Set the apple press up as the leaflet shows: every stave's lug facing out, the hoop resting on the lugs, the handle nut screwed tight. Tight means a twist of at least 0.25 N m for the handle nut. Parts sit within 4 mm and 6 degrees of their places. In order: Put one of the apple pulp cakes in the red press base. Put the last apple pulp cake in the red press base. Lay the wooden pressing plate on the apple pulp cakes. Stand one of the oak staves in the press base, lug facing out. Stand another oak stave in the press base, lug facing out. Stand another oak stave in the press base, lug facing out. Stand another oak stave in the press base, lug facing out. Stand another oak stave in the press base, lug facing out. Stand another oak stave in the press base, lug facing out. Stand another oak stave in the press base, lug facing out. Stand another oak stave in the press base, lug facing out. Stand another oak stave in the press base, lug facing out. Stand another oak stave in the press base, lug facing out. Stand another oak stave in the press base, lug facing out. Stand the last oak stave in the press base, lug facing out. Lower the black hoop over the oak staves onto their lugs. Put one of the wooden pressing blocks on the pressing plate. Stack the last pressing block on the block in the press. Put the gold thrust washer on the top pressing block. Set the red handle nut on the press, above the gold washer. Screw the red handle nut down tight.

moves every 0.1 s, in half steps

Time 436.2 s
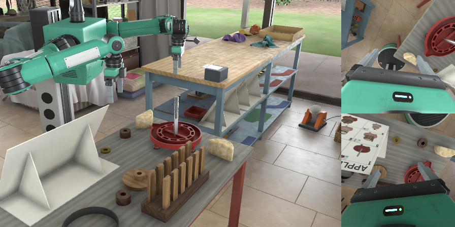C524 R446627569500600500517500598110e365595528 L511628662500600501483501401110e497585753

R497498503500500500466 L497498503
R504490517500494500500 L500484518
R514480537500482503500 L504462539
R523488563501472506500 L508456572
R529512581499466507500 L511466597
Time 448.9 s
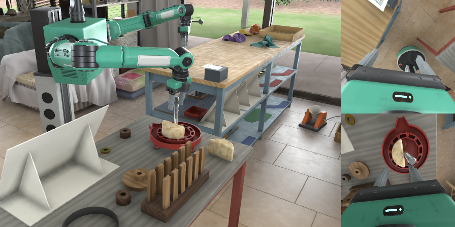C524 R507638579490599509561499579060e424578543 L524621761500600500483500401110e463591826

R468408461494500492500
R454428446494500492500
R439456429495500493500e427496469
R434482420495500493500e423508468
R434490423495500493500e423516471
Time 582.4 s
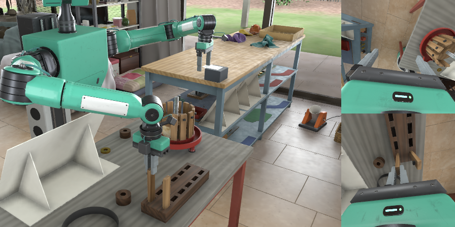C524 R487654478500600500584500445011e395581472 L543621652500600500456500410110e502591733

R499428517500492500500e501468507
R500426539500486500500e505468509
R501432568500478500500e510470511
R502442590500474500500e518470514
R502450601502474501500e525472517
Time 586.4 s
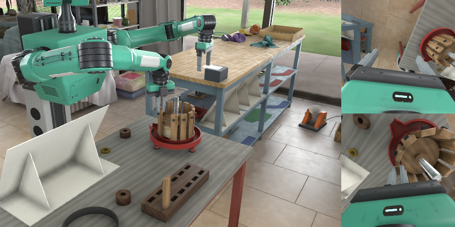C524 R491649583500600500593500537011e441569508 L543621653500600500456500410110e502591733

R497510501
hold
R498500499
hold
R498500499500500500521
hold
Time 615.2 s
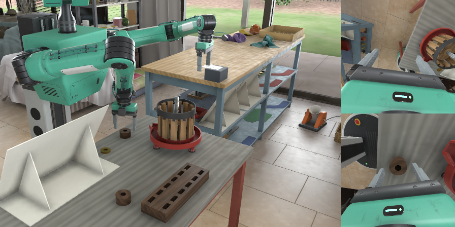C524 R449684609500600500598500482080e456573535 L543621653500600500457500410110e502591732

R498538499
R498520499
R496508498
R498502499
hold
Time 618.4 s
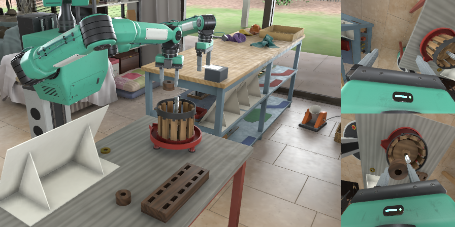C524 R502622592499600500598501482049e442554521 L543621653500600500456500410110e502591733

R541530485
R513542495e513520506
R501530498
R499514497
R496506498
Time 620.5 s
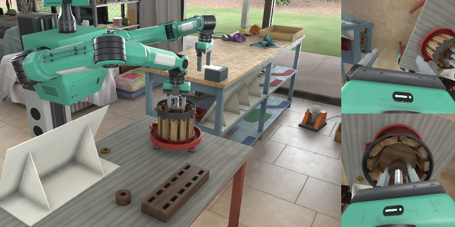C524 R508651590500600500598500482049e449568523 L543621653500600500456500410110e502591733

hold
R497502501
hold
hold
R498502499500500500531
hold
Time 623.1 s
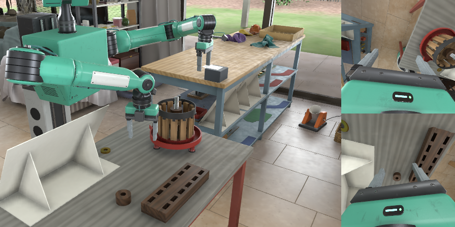C524 R475650520501600500598499482080e399569476 L543621653500600500456500410110e502591733

R453540408
R454544410
R457548414
R457552414502500501500
R461554424e456530485
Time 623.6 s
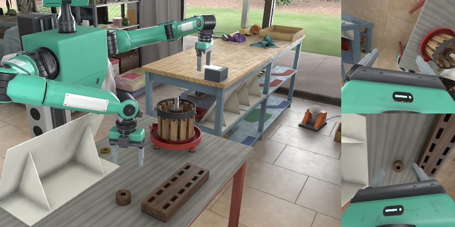C524 R464663497500600501598500482080e381579469 L543621653500600500457500410110e502591733

R469558441e474528491
R482546462e484530493
R487528479e493532495
R494510493e497520497
R496502498498500499500
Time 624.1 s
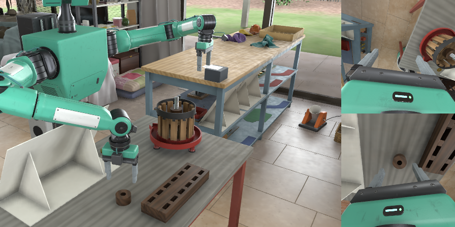C524 R461672489500600501598500482080e375585467 L543621652500600500456500410110e502591733

hold
R498498499
hold
hold
R499498502
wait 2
R499498502
R498498504
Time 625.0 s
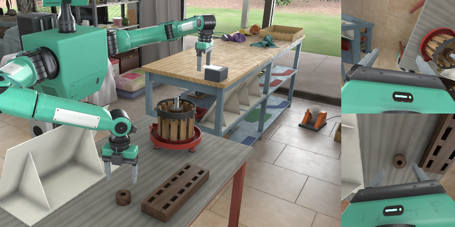C524 R461672489500600500598500482080e375586467 L543621653500600500456500410110e502591733

hold
hold
hold
R502520496
R503544493
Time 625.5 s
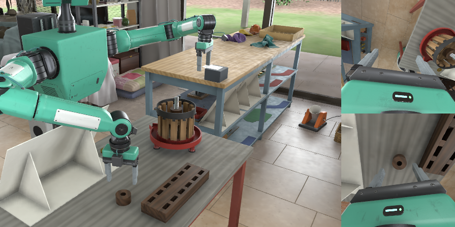C524 R461675489500600500598500482080e376586467 L543621653500600500456500410110e502591733

R503562493
R501566494499500502500
R499556497
R497540501
R497520501
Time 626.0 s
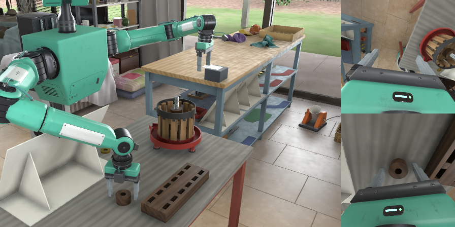C524 R462688488499600500598501482080e381592467 L543621652500600500456500410110e502591733

R498508499
hold
R499500502
hold
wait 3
R498498499
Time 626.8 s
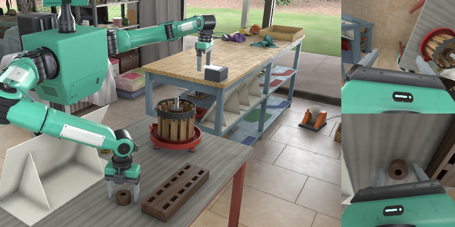C524 R462690488500600500598500482080e381593467 L543621653500600500457500410110e502591733

R496498498
hold
hold
hold
R499498502500500500460
R499498502500500500460
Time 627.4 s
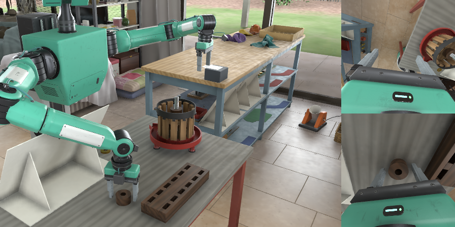C524 R462690488499600500598501482064e381593467 L543621653500600500456500410110e502591733

R497498501501500498460
R498498499501500498460
R498498499500500500460
R499498502500500500490
R500484504500500500490
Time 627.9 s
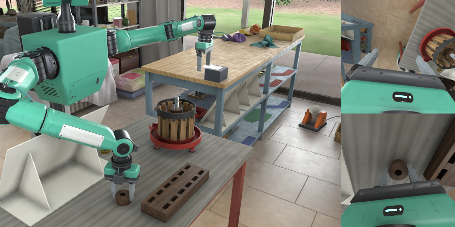C524 R462689488500600500598500482049e381593467 L543621653500600500456500410110e502591733

R502456510500500500490e499476502
R510432526
R522420549
R530422566
R534428576
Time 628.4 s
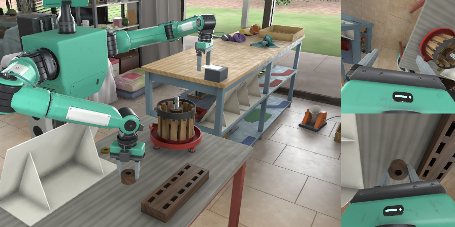C524 R466674497500600500598500482049e383586468 L543621653500600500457500410110e502591732

R535432579
R535434581e558464521
R535438581e561462525
R536440583e564466528
R536442583e564470532
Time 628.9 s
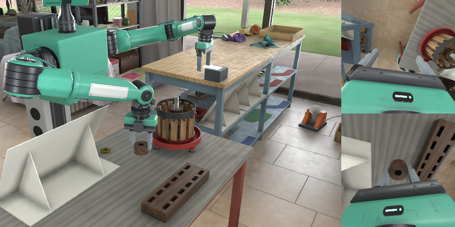C524 R477656521500600500598500482049e398576474 L543621653500600500456500410110e502591733

R538442582e566466538
R538442584
R537442586
R538446584
R539446585
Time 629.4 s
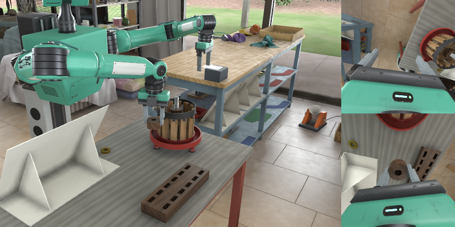C524 R487641543499600500598501482049e414568484 L543621653500600500456500410110e502591733

R539448587
R538448588e561472559
R538450588e559470565
R539452587e557474569
R540454589
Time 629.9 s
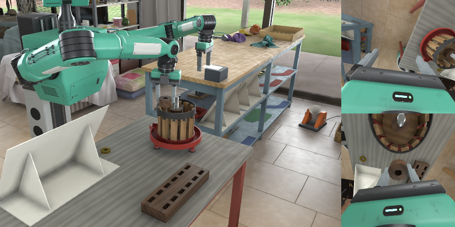C524 R498628566499600500598501482049e430560500 L543621653500600500456500410110e502591733

R540458589
R540464589
R541472592
R533494575
R516526544e531512540
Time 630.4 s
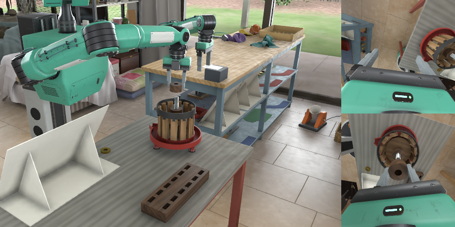C524 R508623589499600500598501482049e443558520 L543621653500600500456500410110e502591733

R504540515
R499530502
R498514499
R497504501
hold
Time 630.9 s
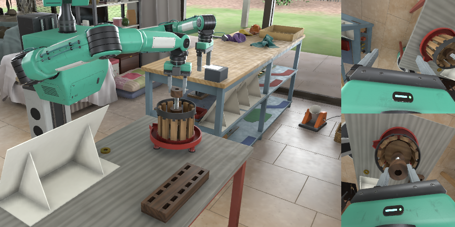C524 R508629590499600500598501482049e446561521 L543621653500600500456500410110e502591733

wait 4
R496498498
R497498497
hold
hold
hold
R497502503498500499500
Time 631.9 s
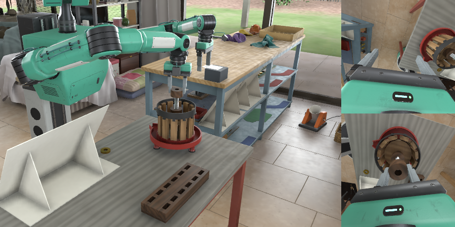C524 R508629589499600500598501482049e446561521 L543621653500600500456500410110e502591733

R496506505
R496510505
R497514501
R496524498
R496534498
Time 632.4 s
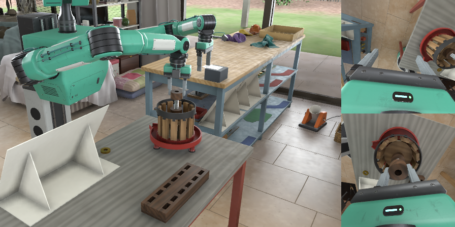C524 R508633590500600500598500482049e447562522 L543621653500600500457500410110e502591733

R496546498499500497500
R496550498
R496542498
R496528498
R496512498
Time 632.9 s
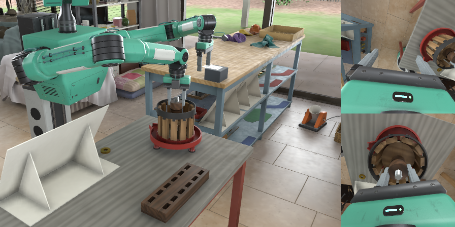C524 R508644590501600499598499482049e449567521 L543621653500600500456500410110e502591733

R496502498
hold
hold
R496500498500500500523 L498498499500500500460
hold
hold
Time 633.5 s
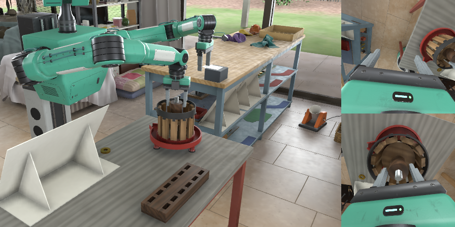C524 R508645590500600499598499482072e449568521 L543621653500600500456500410090e502591733

hold
hold
hold
R498484499 L483492488500498500500
R498458499 L459484473502492501500
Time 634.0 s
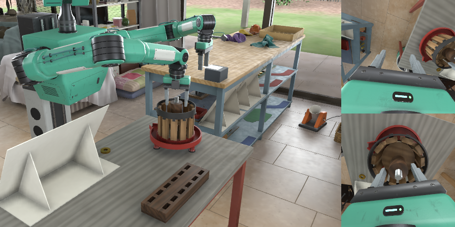C524 R508644590500600499598499482072e449567521 L542621652499600500457499410070e503591732

R490438483500500500500e482468490 L434486456501488503500
R473432451 L416500442501484503500
R460444421 L408516436501484503500
R454460406 L405524432502484505500
R453474399 L408528436502482505500
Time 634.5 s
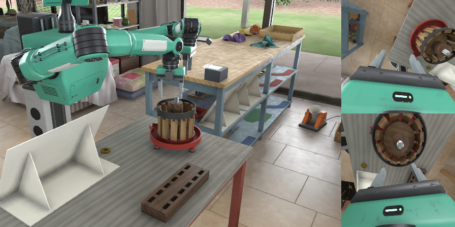C524 R500629574501600499598499482072e438560510 L520623636497600501471500404070e507590725

R451482398e432494427 L409532438500482504500e522500455
R448486399e428498429 L409536438500484504500
R448486399e427502433 L409536438500484504500
R447490396e424508434 L410536437500482504500
R448492394e421514437 L410538437500482504500
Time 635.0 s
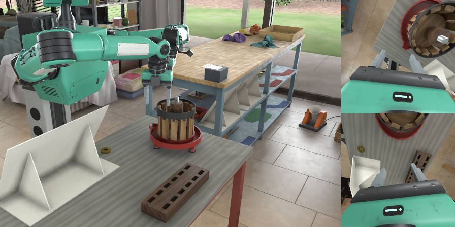C524 R489626549501600499598499482072e417559490 L499632621494600501485500401070e513591712

R449492397e420516443 L411540439500484504500
R449492397e418516449 L411540439500484504500
R451492398e421516457 L413540440500482504500
R449494397e418524458 L413542440498482505500
R449494397e420526463 L413544440498484505500
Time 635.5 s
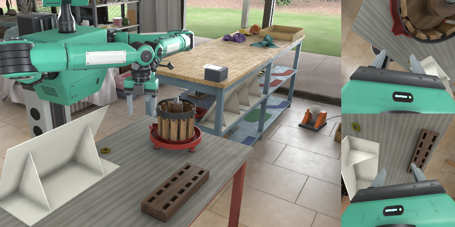C524 R475625519501600499598499482072e395564476 L474644603490599500502500400070e518594689

R450494400e421522470 L415546441498484504500
R450494400e425522476 L416546442498482504500
R451494398e426526479 L414548443498482504500
R450494400e431526483 L416548444498484504500
R452494400499500502500e437528485 L417550444498484504500
